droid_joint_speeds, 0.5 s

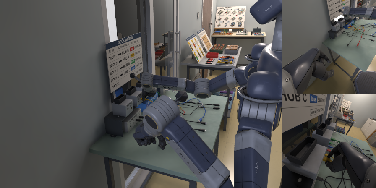R joints 14 65 -49 48 -4 -94 114, 695 -303 137, 39 -10 -92, -4 -100 9, 0, tips 13 38 123, 15 60 126, 7 45 63, -10 43 56, -22 42 51. L joints 84 62 -48 109 99 -101 3, 362 301 274, -15 -34 -93, -91 42 0, 14, tips 15 -26 124, 16 -68 126, 6 -43 74, -10 -41 66, -21 -39 59. Torso joints 552. Base. Camera 119 891 714, 41 -83 -38, -90 -43 -6

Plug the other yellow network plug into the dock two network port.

[0.00, 0.00, 0.00, 0.00, 0.00, -0.01, 0.01, 1.00, -0.005, -0.004, 0.002, -0.003, 0.006, 0.007, 0.000, 0.000, 0.000, 0.000, 0.000, 0.000, 0.000, 0.000, 0.000, 0.00, 0.00, 0.00, 0.00, 0.00, 0.00, 0.00, 0.85, 0.000, 0.000, 0.000, 0.000, 0.000, 0.000, 0.000, 0.000, 0.000, 0.000, 0.000, 0.000, 0.000, 0.000, 0.000, 0.000, 0.000, 0.000, 0.000]
